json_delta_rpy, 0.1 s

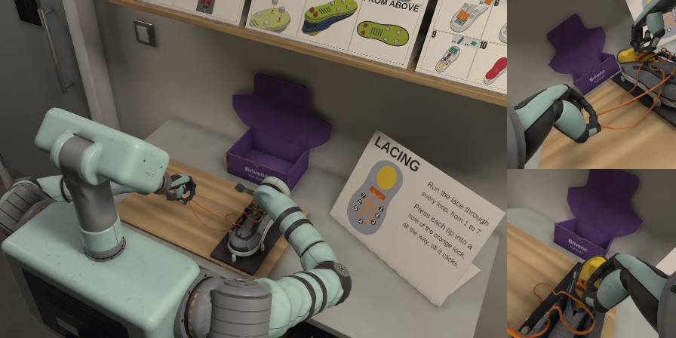R 551 7 115, -1 41 -91, 100 3 0, 0, tips 15 34 90, 16 43 91, 6 38 53. L 463 185 121, 14 -24 -96, -99 -2 -14, 0, tips 15 -34 91, 16 -43 93, 5 -38 52. Base. Camera -366 -492 1150, 66 37 -65, 49 -87 0

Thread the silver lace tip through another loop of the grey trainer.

{"left": {"position": {"x": -0.2, "y": 2.4, "z": 0.8}}}
